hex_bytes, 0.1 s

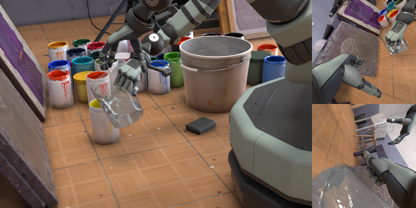R -126 494 1159, -52 82 -23, -20 -38 -90, 0, tips 56 80 66, 19 38 55, 5 37 51, -10 36 45. L -86 345 989, 0 100 0, 90 0 -44, 81, tips 13 10 103, 18 -89 104, 3 -89 105, -11 -90 102. Camera 710, -2 41 91, 100 4 0

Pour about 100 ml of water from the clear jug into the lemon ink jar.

800800800800800800FFF800800800800800800800800800800800800800800800800800800000800800800800800800800800800800800800
